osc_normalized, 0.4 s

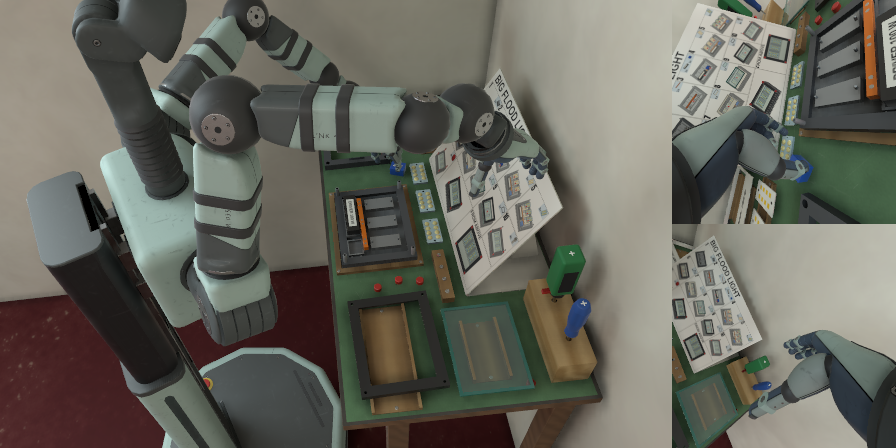R 496 -264 1223, 0 0 -100, 100 0 0, 81, tips 13 -10 103, 18 89 104, 3 90 105, -11 90 102. L 556 177 849, 13 6 -99, -45 89 0, 29, tips 13 -11 105, 13 -68 106, 5 -37 62, -9 -34 55. Base. Camera 42 -710 1869, 24 59 -77, 88 -46 -8

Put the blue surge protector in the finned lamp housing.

[0.000, 0.000, 0.000, 0.000, 0.000, 0.000, -1.00, 0.000, 0.000, 0.000, 0.000, 0.000, 0.000, 0.000, 0.000, 0.000, 0.000, 0.000, 0.000, 0.225, 0.106, -0.104, -0.106, 0.154, 0.404, 0.24, -0.003, 0.076, 0.008, -0.006, -0.072, 0.006, 0.003, 0.000, 0.011, 0.000, 0.000, 0.000, 0.000, 0.000, 0.000]
